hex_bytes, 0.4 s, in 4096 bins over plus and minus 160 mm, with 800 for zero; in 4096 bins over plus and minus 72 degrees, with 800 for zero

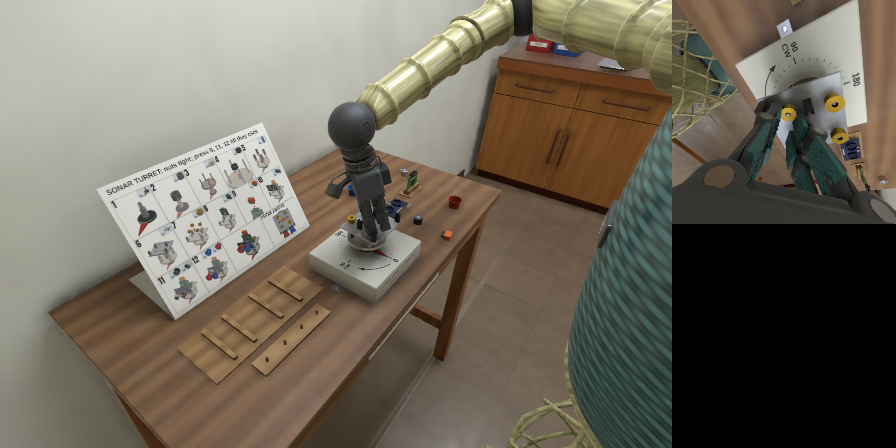R 87 499 686, 26 97 5, -20 0 98, 18. Base. Camera 648, 0 59 81, 100 0 0

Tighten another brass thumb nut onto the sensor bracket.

8017F97FE800800800B58800800800
